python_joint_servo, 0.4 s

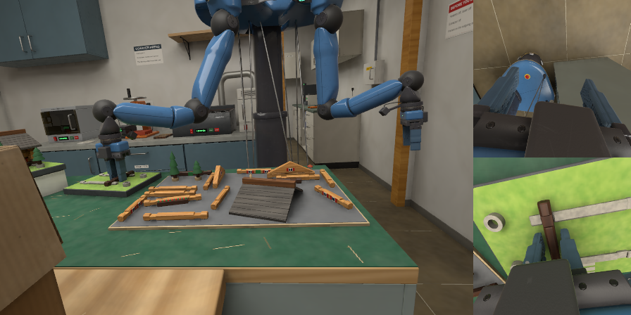R joints 61 22 80 0 -102 -38, 315 -642 34, 0 0 -100, -39 -92 0, 26. L joints 35 -5 118 0 -108 27, 352 405 57, 7 5 -100, 88 -47 4, 94. Torso joints 789. Base. Camera 1175 -316 271, -97 9 -23, 11 99 -7
right.servo_j([1.065, 0.377, 1.398, -0.002, -1.773, -0.667])
right.gripper.move(0.026)
left.servo_j([0.610, -0.086, 2.060, 0.000, -1.888, 0.474])
left.gripper.move(0.094)
torso.move(0.789)
base.move(0.000, 0.000, 0.000)

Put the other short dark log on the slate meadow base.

right.servo_j([1.031, 0.371, 1.504, -0.003, -1.873, -0.589])
left.servo_j([0.610, -0.085, 2.058, 0.000, -1.888, 0.473])
